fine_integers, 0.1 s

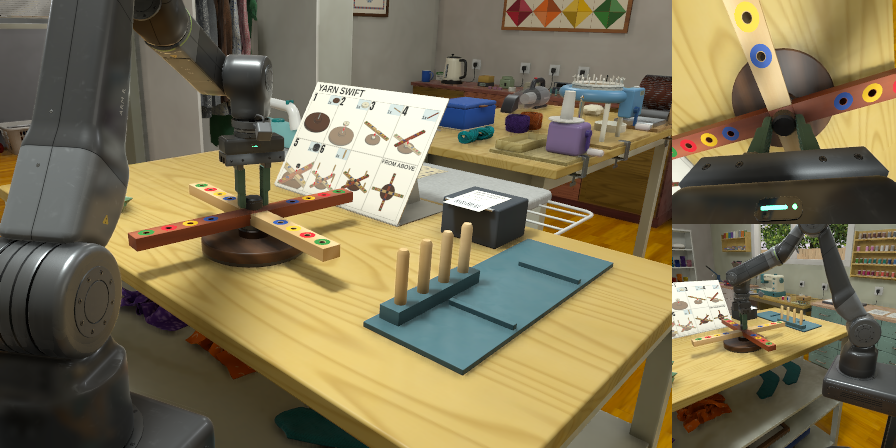R 577 66 1079, 0 1 -100, -77 64 1, 33. Base. Camera -309 -486 1399, 87 37 -33, 40 -92 2
57660,6571,107938,13405,-28404,-93,3291,0,0,0

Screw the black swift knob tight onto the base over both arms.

57674,6526,107979,8558,-30216,-90,4791,-19,-14,1
